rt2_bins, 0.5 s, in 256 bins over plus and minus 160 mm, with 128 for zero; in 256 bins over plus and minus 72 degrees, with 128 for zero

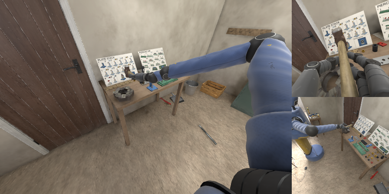R 937 -102 986, 83 45 -32, 32 -86 -39, 3, tips 0 -10 173, 15 28 180, -15 4 174. Base. Head -14 38. Camera 142 -27 1382, 76 -19 -62, -24 -97 0

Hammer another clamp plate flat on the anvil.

0 187 104 73 127 132 123 255 128 128 128 128 128 128 128 128 128 128 128 128 128 128
